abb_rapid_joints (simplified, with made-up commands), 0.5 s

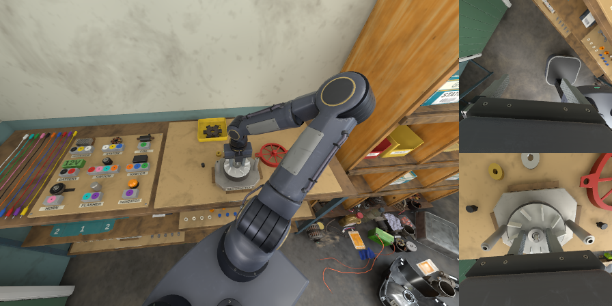R joints -100 -25 -119 123 -56 51 54, 321 -368 105, 0 0 -100, -60 -80 0, 42. L joints 21 -3 -6 94 -18 80 -25, 326 440 326, 0 0 -100, 0 -100 0, 110. Torso joints 582. Base. Head -43 52. Camera 27 -51 739, 45 -42 -79, -68 -73 0
T_ROB_R: MoveAbsJ [-100.5,-24.7,-119.0,123.1,-55.9,50.9,53.9], v10, fine, tool0;
T_ROB_R: g_MoveTo 41.8;
T_ROB_L: MoveAbsJ [20.9,-2.6,-5.6,93.6,-18.4,80.4,-24.7], v10, fine, tool0;
T_ROB_L: g_MoveTo 110.0;
Set_torso [582.4];
Set_base [0.0,0.0,0.0];
Set_head [-42.7,52.1];

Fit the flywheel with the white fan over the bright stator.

T_ROB_R: MoveAbsJ [-94.0,-18.1,-110.8,121.0,-45.8,54.6,46.4], v80, fine, tool0;
T_ROB_L: MoveAbsJ [20.9,-2.7,-5.6,93.6,-18.4,80.4,-24.7], v10, fine, tool0;
